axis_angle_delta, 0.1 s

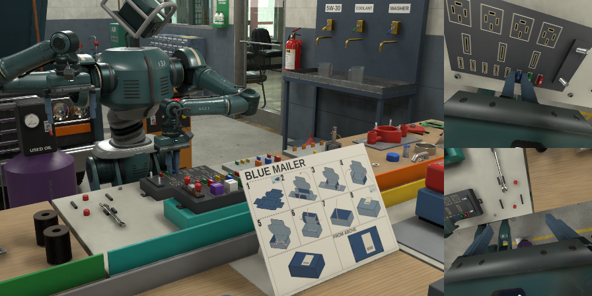R 336 -338 1125, 1 0 -100, -2 -100 0, 110. L 336 -19 900, 0 0 -100, -2 -100 0, 14. Base. Camera 1672 -718 1431, -79 53 -29, 56 83 0

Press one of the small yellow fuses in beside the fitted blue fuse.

right position: 0.0 0.0 0.0
left position: 0.0 1.0 1.7
base: 0.0 0.0 0.0
